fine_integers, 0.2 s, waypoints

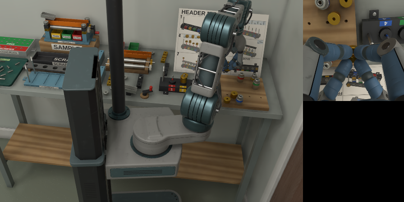R 409 322 155, 1 0 -100, -52 86 0, 11, tips 0 -15 154, 14 0 155, 0 14 155, -16 0 154. Base. Camera -25 -837 963, 7 75 -65, 100 -7 3
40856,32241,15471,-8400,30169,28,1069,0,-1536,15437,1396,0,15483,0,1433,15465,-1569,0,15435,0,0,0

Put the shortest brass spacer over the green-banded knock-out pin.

31194,34435,14707,-8223,30328,-37,0,0,162,14436,-1497,0,13467,0,-1358,13549,1128,0,13633,-13,1,4
